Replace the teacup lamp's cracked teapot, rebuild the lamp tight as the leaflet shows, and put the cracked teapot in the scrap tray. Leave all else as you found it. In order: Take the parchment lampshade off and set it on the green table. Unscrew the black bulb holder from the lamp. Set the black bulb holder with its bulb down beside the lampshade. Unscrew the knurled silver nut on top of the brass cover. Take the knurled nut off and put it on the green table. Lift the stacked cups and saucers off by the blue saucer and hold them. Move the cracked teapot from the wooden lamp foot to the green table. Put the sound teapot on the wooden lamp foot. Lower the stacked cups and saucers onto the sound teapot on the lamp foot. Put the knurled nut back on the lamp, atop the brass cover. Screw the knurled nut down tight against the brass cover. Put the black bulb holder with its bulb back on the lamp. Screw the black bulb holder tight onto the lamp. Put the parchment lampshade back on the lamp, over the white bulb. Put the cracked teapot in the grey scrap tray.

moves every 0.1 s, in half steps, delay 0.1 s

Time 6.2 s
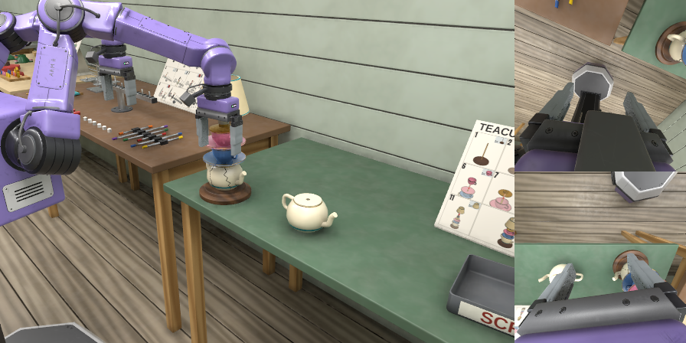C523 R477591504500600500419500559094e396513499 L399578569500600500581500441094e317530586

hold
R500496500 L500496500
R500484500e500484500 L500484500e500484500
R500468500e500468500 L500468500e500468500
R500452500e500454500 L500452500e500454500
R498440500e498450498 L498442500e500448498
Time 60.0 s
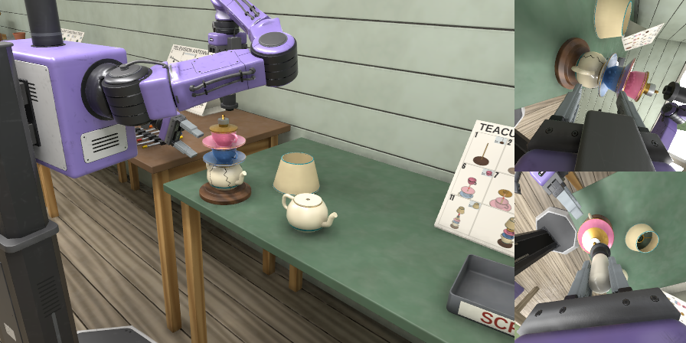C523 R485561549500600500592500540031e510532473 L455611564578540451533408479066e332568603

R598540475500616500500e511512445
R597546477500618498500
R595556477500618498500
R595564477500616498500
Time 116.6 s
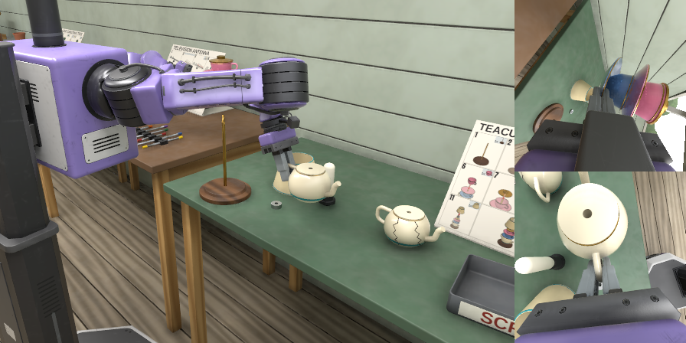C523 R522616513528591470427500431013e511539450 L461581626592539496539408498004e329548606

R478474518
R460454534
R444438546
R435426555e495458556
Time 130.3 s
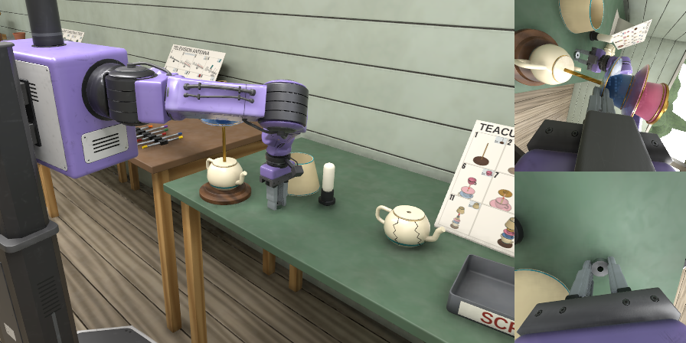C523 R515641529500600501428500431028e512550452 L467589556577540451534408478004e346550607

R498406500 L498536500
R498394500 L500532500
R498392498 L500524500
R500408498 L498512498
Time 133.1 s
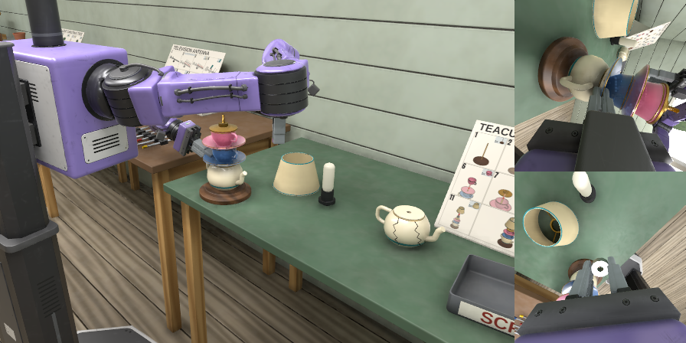C523 R515594528500600500505500400028e511539444 L468617556577540451533408479004e346572603

L498500498500500500510
hold
hold
hold
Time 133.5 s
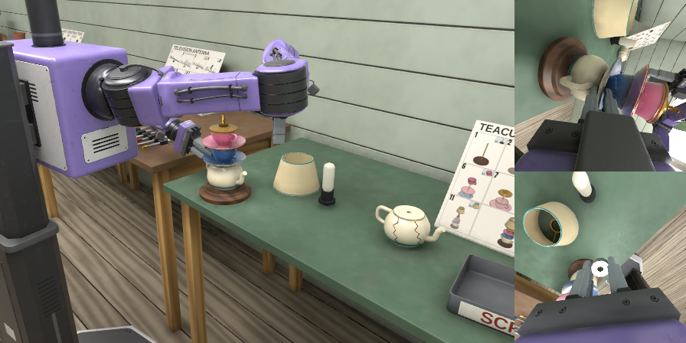C523 R515594528500600500504500400028e511539444 L467617556578540451533408479014e346572603

R498498500500498498500 L498502500
R492494503500484498500 L487496507
R483486508500466500500 L474488515
R466476518500438500500 L457478527
R453468525500414500500 L446468534
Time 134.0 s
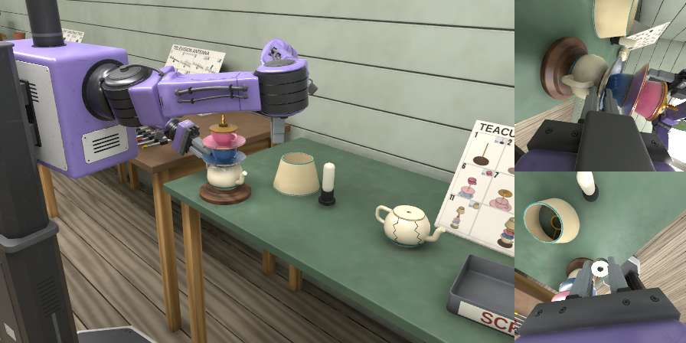C523 R513593529500600500518500402028e511539446 L465616558578540451533408479014e342571603

R444464530500396500500 L435458541e427468505
R440462529500388500500 L428448544e419464501
R440464531500384500500e504494539 L426442546
R440466531500384500500e503496545 L426440544
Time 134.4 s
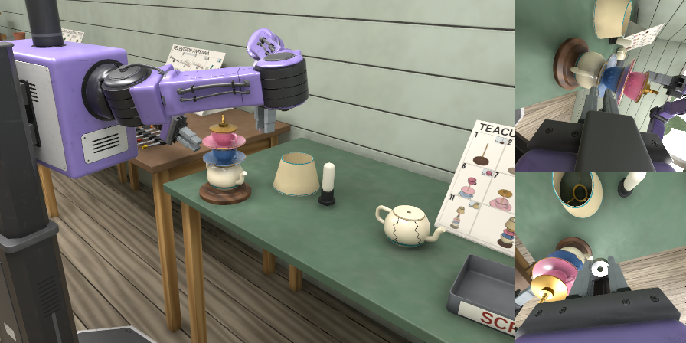C523 R502586535500600500579500439028e511537452 L451607567578540451534408479014e327565603

R442468533500384500500e502498549 L439450537
R441470535500386500500e502500551 L457462527
R443474536500384500500e500500554 L478480514
R443478536500384502500e500508554
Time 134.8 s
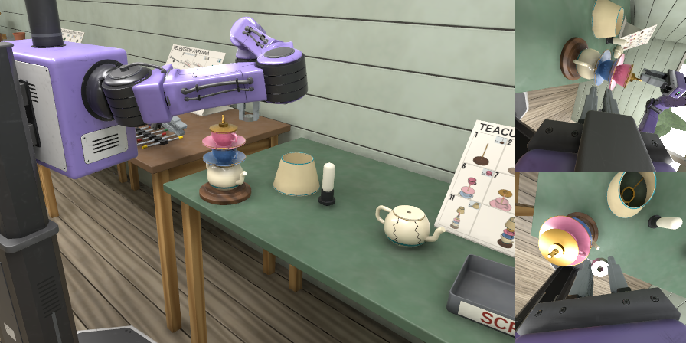C523 R492581541501600500600499498028e512537461 L443600572578540451534408479014e317561601

R443480536500384502500
R443482536500386500500 L500498500
R445484536500390500500
R450486532500400500500
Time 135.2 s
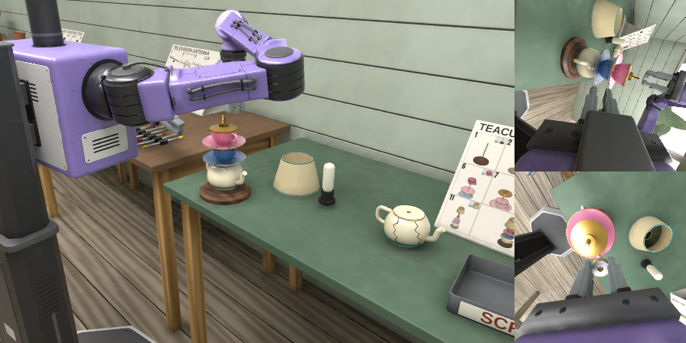C523 R482577547500600500576500565028e511538471 L442599572577540451534408479014e317561601

R465502524500430500500e496524538
R482518512500460500500e497524522 L500500500
R494520503e502522504
R498512500e500506502
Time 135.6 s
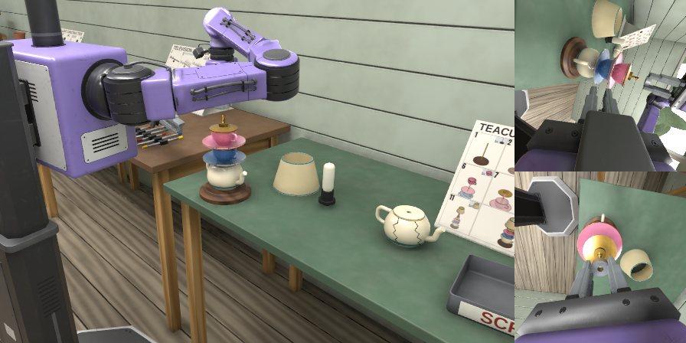C523 R477578551500600500544500590028e510541477 L442599572577540451533408479014e317561601

Re500502500
hold
hold
hold
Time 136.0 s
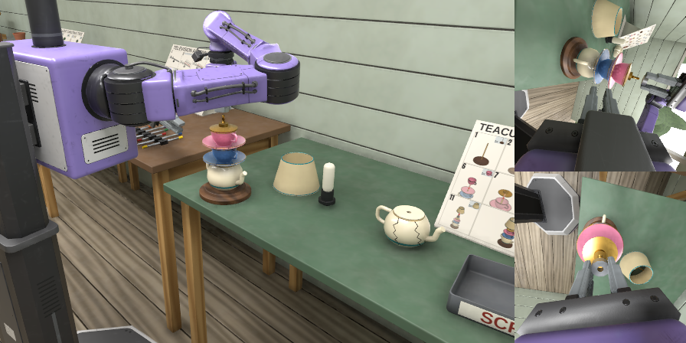C523 R476579551500600500543500590028e510541477 L442599572577540451533408479014e317561601

hold
L500500500
R502500500 L500502500
hold
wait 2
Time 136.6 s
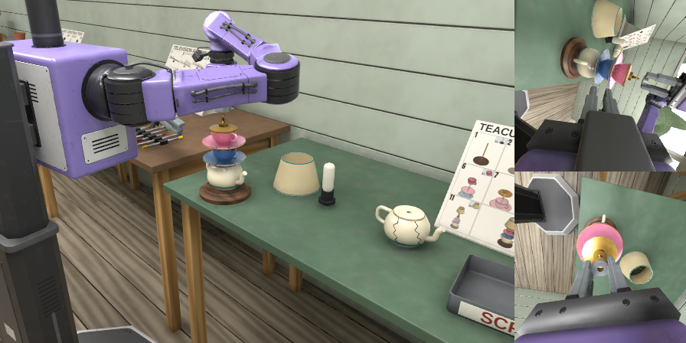C523 R477579551500600500543500590028e510542476 L442600572577540451533408479014e317561601

hold
R498508500
R498520500502498500500
R498528500
R500528498
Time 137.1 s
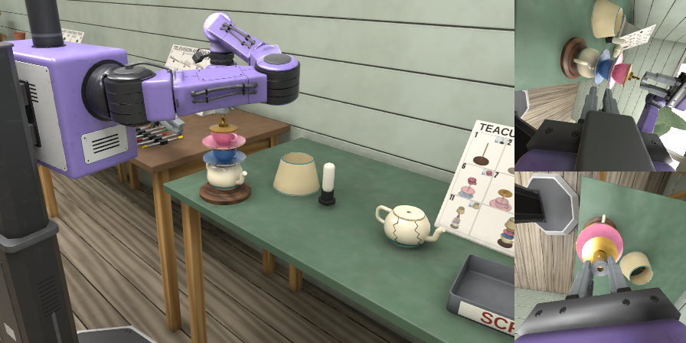C523 R476581551500600500543500591028e511543476 L442600572577540451533408479014e317561601

R500526498
R498524500500508500500
R500516500500550500500
R500508500500596500500e501478494
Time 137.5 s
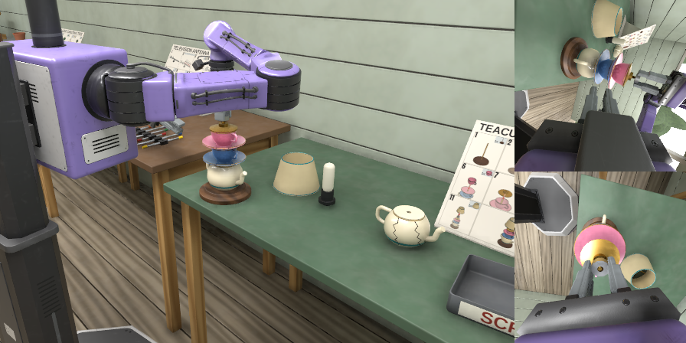C523 R476586551500600501545500589029e511545476 L442600572577540451533408479014e317561601

R502502500500628500500e501470492
R502502500500638500500
R500502500500640500500
R500502498500642500500e497464494
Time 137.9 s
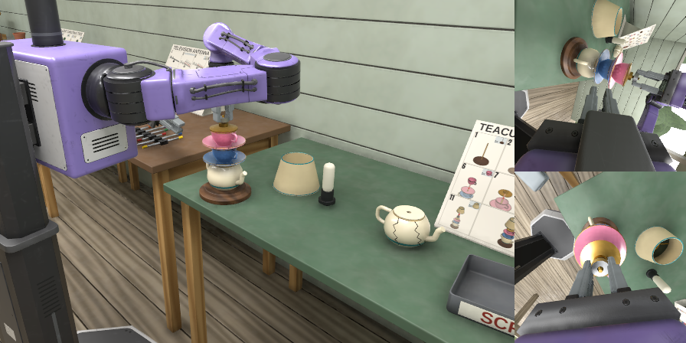C523 R476586551500600500595500532028e510538475 L442600572577540451533408479014e317561601

R500502498500642500500
R500502498500642500500
R498502498500640500500e495464493
R498502500502640500500
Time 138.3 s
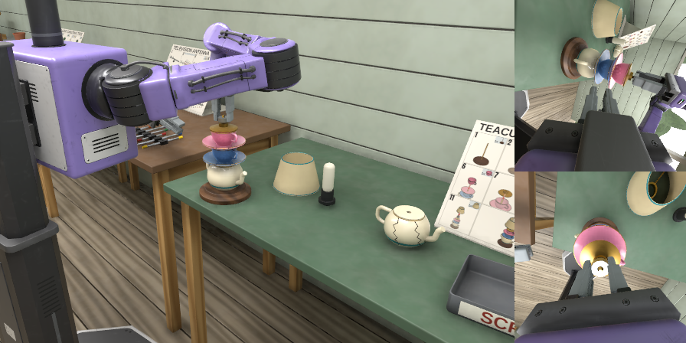C523 R477586551500600500585500447028e509531474 L442600572577540451533408479014e317561601

R498502500502640500500e492468497
R496502500500642500500
R496502500500642502500
R496502500500640502500e488462499
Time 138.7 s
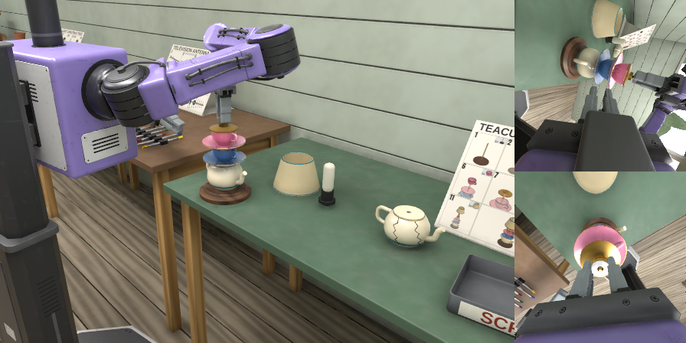C523 R477587551501600500513500401028e508524473 L442600572577540451533408479014e317561601

R496502502502640502500
R496502502502640500500e484462500
R496502502502642500500
R498502504500642500500e480460502 L500500502
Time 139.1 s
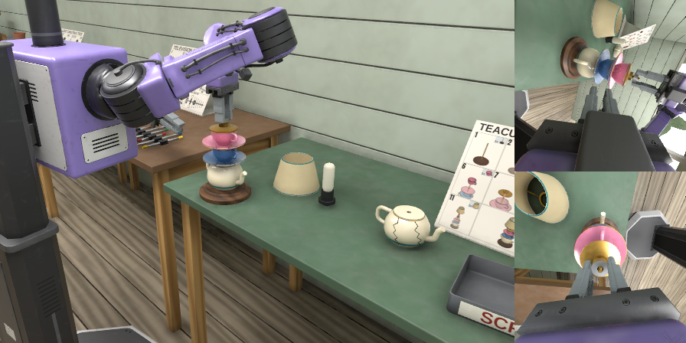C523 R477587551500600500432500427028e505517473 L442600572577540451533408479014e317561601

R498502504502642500500
R498502504502640500500
R498502504502640500500e471452505
R500502504500640500500
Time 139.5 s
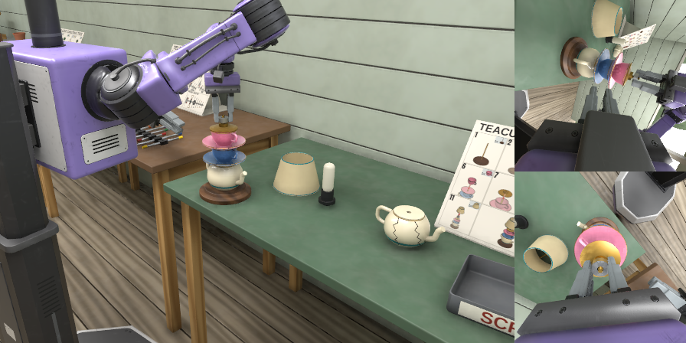C523 R477587551500600500400500507028e500508474 L442599572577540451533408479014e317561601

R500502504500642500500e465454508
R500502504502642500500
R500502504502642500500e455450509
R502502502502640500500
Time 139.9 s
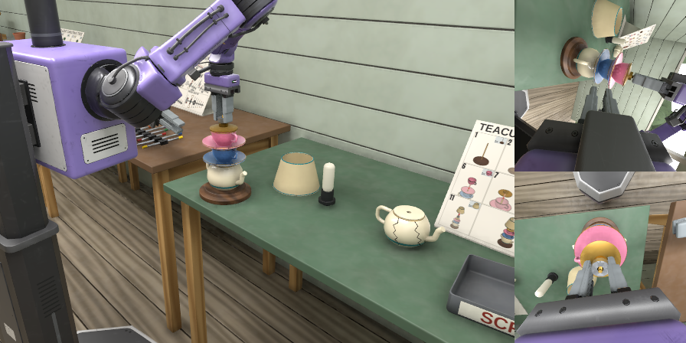C523 R476587551500600500442500581028e493499475 L442599572577540451533408479014e317561601

R502502502500640500500e444450514
R502502502500640500500
R502502502500642500500e435454519
R502502500500640500500
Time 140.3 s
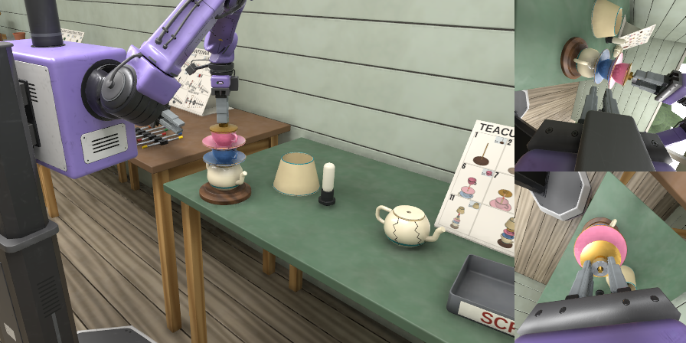C523 R476587551500600500526500597028e482490478 L442600572578540451533408479014e317561601

R500502500500640500500
R500502500500632500500e391456536
R500502500500592500500
R500502498500546498500
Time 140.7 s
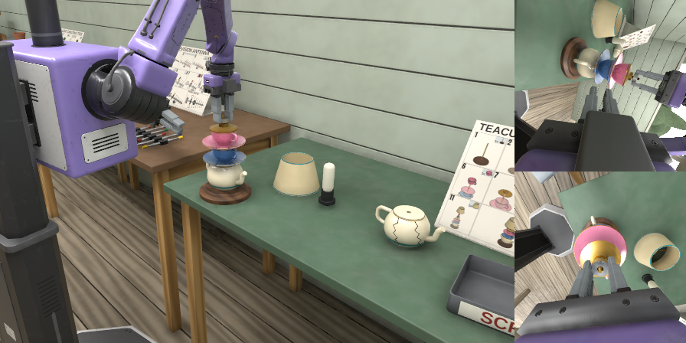C523 R476587551499600501590500545028e466483484 L442600572577540451533408479014e317561601

hold
R500502498
hold
R500502498498498500511
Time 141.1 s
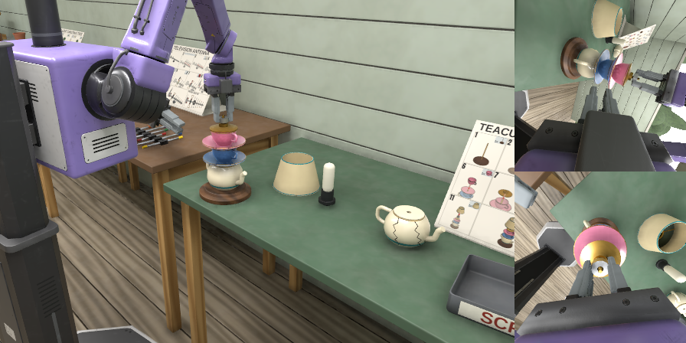C523 R476587551500600501594500533028e464483484 L442600572577540451533408479014e317561601

hold
hold
hold
R498500500500490498500e490498503
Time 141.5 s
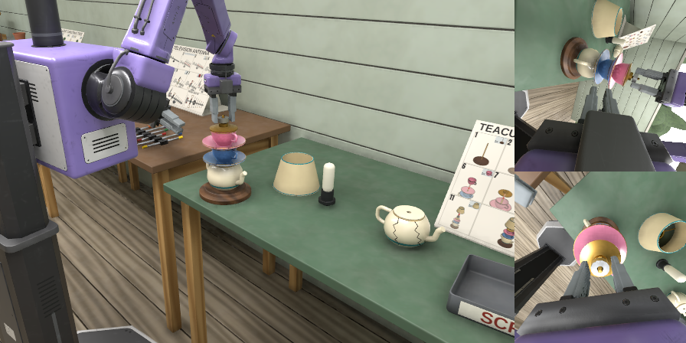C523 R477587551500600500594500534039e464483484 L442600572577540451533408479014e317561601

R498500500500450500500e500500498
R500500500500402500500
R500500500500370500500e569522476
R502500500502360500500
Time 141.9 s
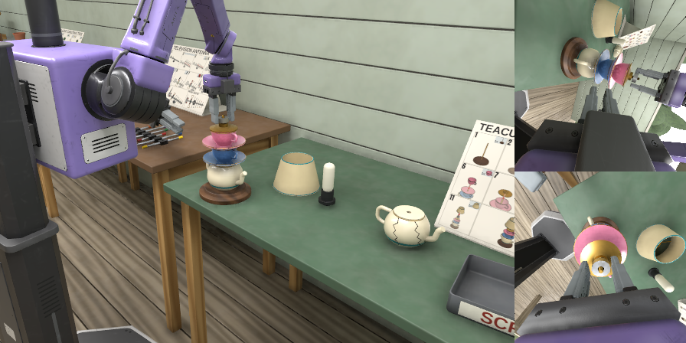C523 R476587551500600500575500566039e468484483 L442600572578539451533408479014e317561601

R502500500502358500500e586538472
R502500500500358500500
R500500500500358500500e575546479
R500500500500358500500
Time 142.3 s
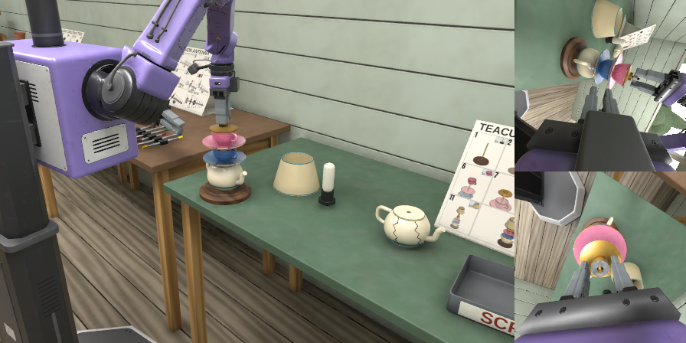C523 R476587551500600500495500600039e483491478 L442599572577540451533408479014e317561601

R500500500500358500500
R500500500500358500500
R500500500500358500500e550550490
R500500500500358500500
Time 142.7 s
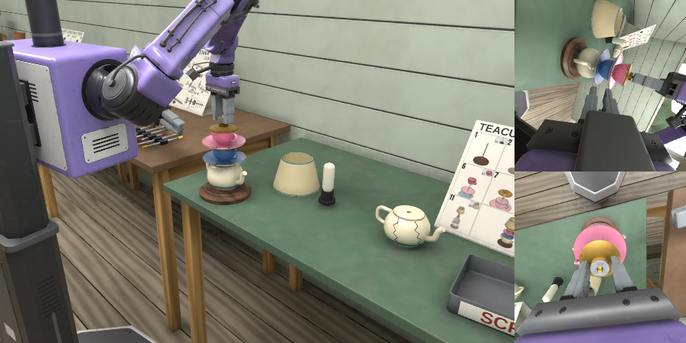C523 R476587551500600500419500559039e493499475 L442600572577540451534408479014e317561601

R500500500500356498500e545554491
R500500500500356498500
R500502500500358500500e537554494
R500502500500358500500
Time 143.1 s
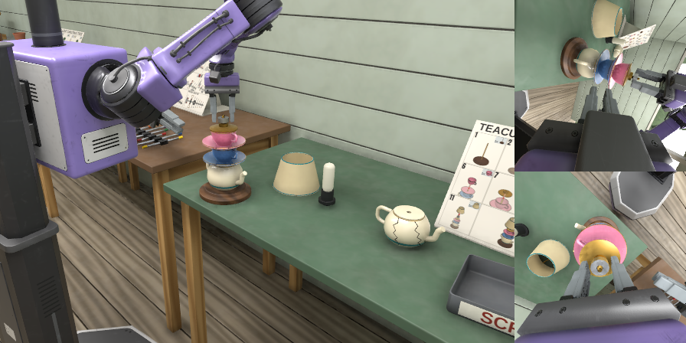C523 R476587551500600500404500473039e500509474 L442600572577540451534408479014e317561601

R500500500500358500500e529550497
R500500500500358500500
R500500500500358500500e522548499
R500500500500356500500
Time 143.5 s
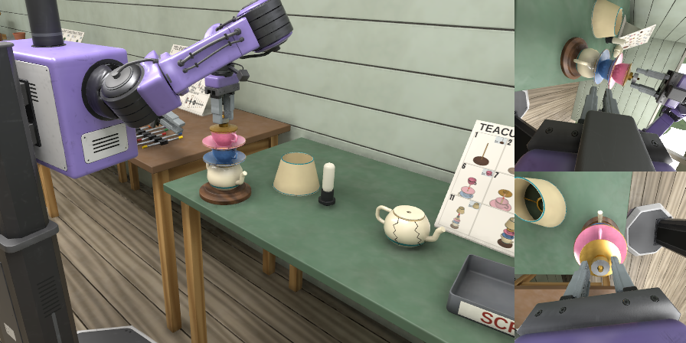C523 R477587551500600500461500408039e505518473 L442600572577540451533408479014e317561601

R500500500500356498500
R500500500500358498500e516542500
R498500500500358500500
R500500500500358500500
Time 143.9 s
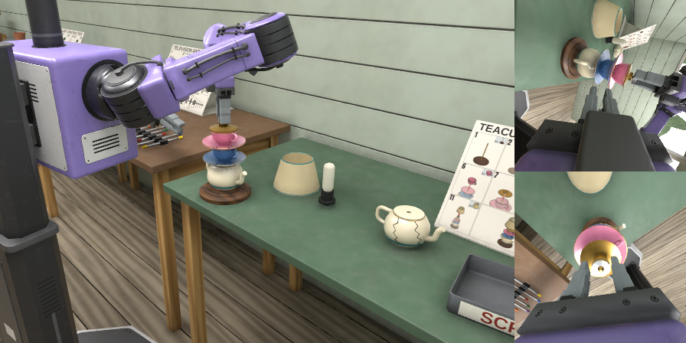C523 R476587551500600500547500412039e508525474 L442600572577540451533408479014e317561601

R500500500500356500500e512542501
R500500500500356500500
R500502498500356500500
R500502500500366500500e508540501
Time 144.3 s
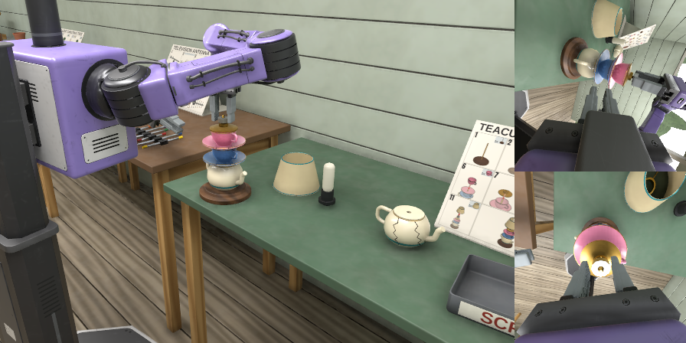C523 R476587551500600500598500482039e510532474 L442600572577540451533408479014e317561601

R500500500500408500500
R500500500500454500500
hold
hold
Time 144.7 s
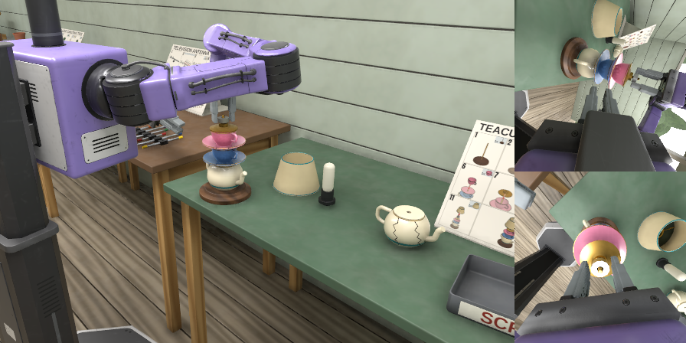C523 R477587551500600500594500534039e510536474 L442600572577540451534408479014e317561601

hold
R500500500500502500475
hold
hold
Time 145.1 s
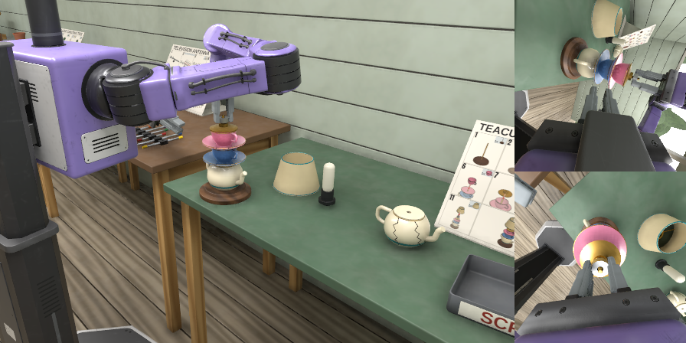C523 R476587551500600500594500534029e510536474 L442600572577540451533408479014e317561601

hold
R500500500500508500500
R500500500500550500500
R500500500500596500500
R500500500500630500500e495466495
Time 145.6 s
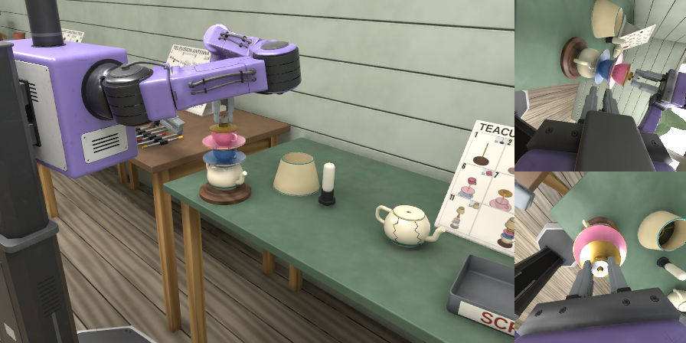C523 R477587551500600500600500508029e510533474 L442600572577540451533408479014e317561601

R500500500500640500500
R498500500500642500500e492466497
R498500500500644500500
R498500500500644500500
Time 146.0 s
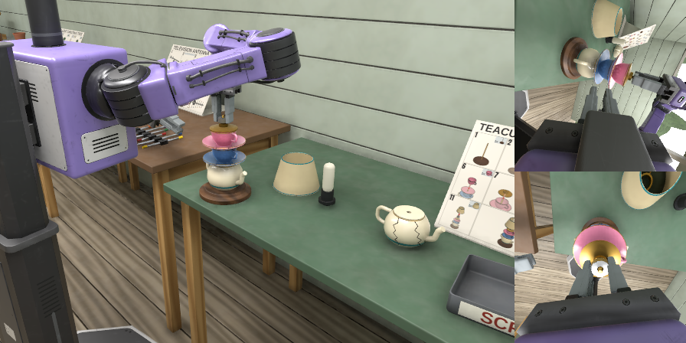C523 R477587551500600500577500436029e508527474 L442600572577540451533408479014e317561601

R498500500500644500500e486460498
R498500500500642500500
R498500500500642500500e486464498
R498500502502642500500
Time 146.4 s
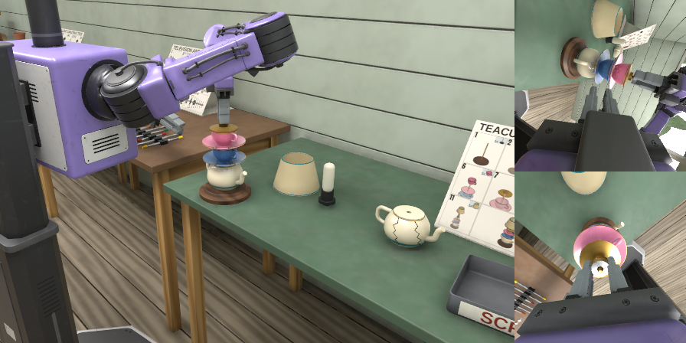C523 R477587551500600500498500400029e506519473 L442600572577540451534408479014e317561601

R498500502500644500500
R498500502500644500500e475452503
R498500502500644500500
R498500502500642500500e471454503
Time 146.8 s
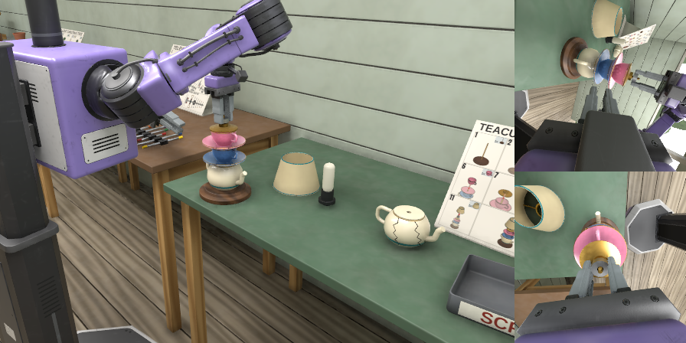C523 R477587551500600500420500440029e501511474 L442599572577540451533408479014e317561601

R498500502500642500500
R498500502500644500500e463450506
R500500502500644500500
R500500502500644500500e452450511
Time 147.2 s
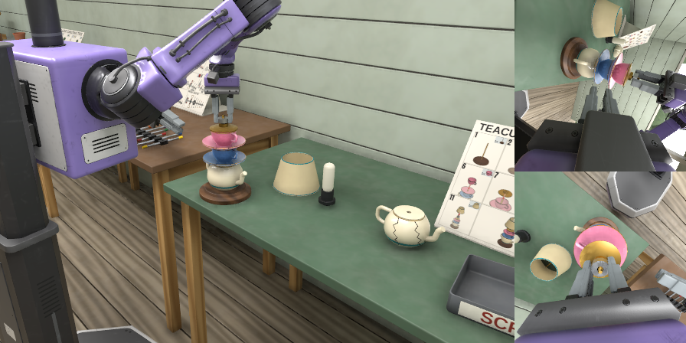C523 R476587551500600500403500525029e495501475 L442599572577540451533408479014e317561601

R500500502500642500500
R500500502500642500500e442450515
R500500502500642500500
R500500502500644500500e433454520
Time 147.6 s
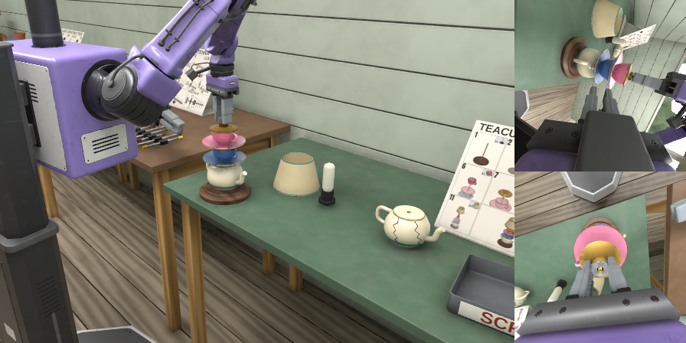C523 R476587551500600500458500591029e484492478 L442599572577540451533408479014e317561601

R500500502500644500500
R500500502500644500500e427464522
R500500500500642500500
R500500500500642500500e425474525
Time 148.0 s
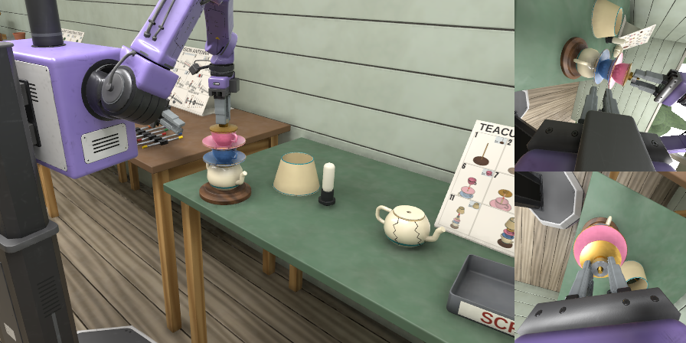C523 R476587551500600500546500589029e471485482 L442600572577540451533408479014e317561601

R500500500500634500500
R500500500500594500500
hold
hold
